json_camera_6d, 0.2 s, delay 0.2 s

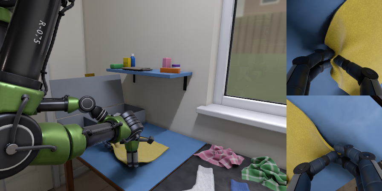R -40 274 728, 4 92 40, 3 40 -92, 0, tips 0 -1 140, 12 7 145, -12 1 143. L -154 240 884, 17 94 29, 98 -18 2, 0, tips 0 7 141, 12 -8 145, -12 -8 144. Base. Camera 467, 1 -98 -22
{"right": {"position": [-0.040, 0.274, 0.728], "rotation": [0.999, -0.049, 0.014, 0.032, 0.397, -0.917], "gripper": 0.000, "thumb": [0.000, -0.001, 0.140], "index": [0.012, 0.007, 0.145], "middle": [-0.012, 0.001, 0.143]}, "left": {"position": [-0.154, 0.240, 0.884], "rotation": [-0.074, -0.279, 0.958, 0.983, -0.182, 0.023], "gripper": 0.000, "thumb": [0.000, 0.007, 0.141], "index": [0.012, -0.008, 0.145], "middle": [-0.012, -0.008, 0.144]}, "base": [0.000, 0.000, 0.000]}

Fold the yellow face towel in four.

{"right": {"position": [-0.032, 0.257, 0.733], "rotation": [1.000, -0.019, 0.022, 0.028, 0.364, -0.931], "gripper": 0.000, "thumb": [0.000, 0.016, 0.129], "index": [0.012, -0.012, 0.135], "middle": [-0.012, -0.011, 0.136]}, "left": {"position": [-0.147, 0.227, 0.887], "rotation": [-0.068, -0.246, 0.967, 0.988, -0.152, 0.031], "gripper": 0.000, "thumb": [0.000, -0.013, 0.130], "index": [0.012, 0.010, 0.136], "middle": [-0.012, 0.010, 0.135]}, "base": [0.000, 0.000, 0.000]}
